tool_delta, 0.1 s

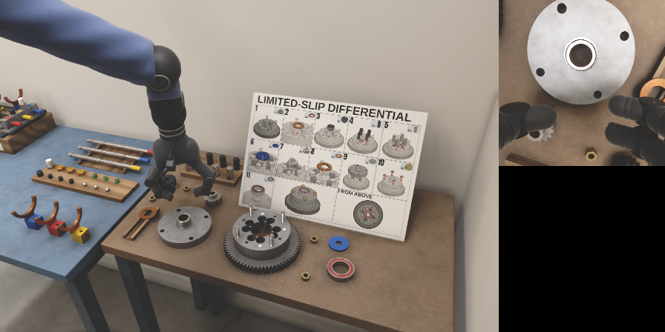R -202 658 831, 0 100 0, -100 0 6, 48, tips 0 -36 159, 15 34 161, -15 34 161. Base. Camera 1524, -3 57 82, 100 6 0

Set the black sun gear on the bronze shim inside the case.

R464554510500499489501t500500500i500500500m500500500 B500500500
